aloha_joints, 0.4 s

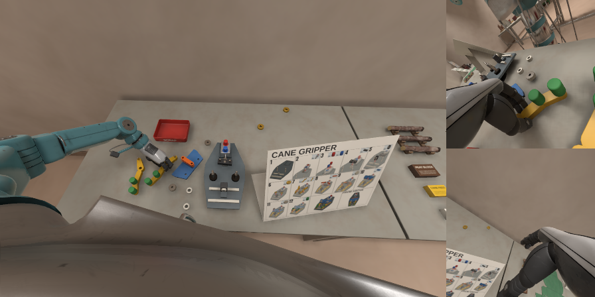R joints 94 70 -44 112 82 -103 36, 426 -362 1297, 0 0 -100, 100 0 0, 96, tips 15 -12 123, 21 106 124, 4 106 125. L joints 35 58 -63 72 112 -61 -107, 352 356 781, 0 0 -100, 12 99 0, 21, tips 15 -28 124, 24 -64 126, 6 -64 125. Torso joints 384. Base. Head 15 57. Camera 111 18 1426, 52 14 -84, 26 -97 0
[0.611, 1.016, -1.104, 1.261, 1.960, -1.065, -1.864, 0.21, 0.015, -0.028, 0.124, 0.024, -0.064, 0.126, 0.006, -0.064, 0.125, 1.632, 1.215, -0.775, 1.955, 1.433, -1.806, 0.636, 1.00, 0.015, -0.012, 0.123, 0.021, 0.106, 0.124, 0.004, 0.106, 0.125, 0.384, 0.000, 0.000, 0.000, 0.264, 1.001]

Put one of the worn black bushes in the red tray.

[0.642, 1.133, -1.078, 1.486, 1.936, -1.073, -1.693, 0.47, 0.015, -0.017, 0.124, 0.024, -0.077, 0.126, 0.006, -0.077, 0.125, 1.632, 1.215, -0.775, 1.955, 1.433, -1.806, 0.635, 1.00, 0.015, -0.012, 0.123, 0.021, 0.106, 0.124, 0.004, 0.106, 0.125, 0.384, 0.000, 0.000, 0.000, 0.262, 1.000]
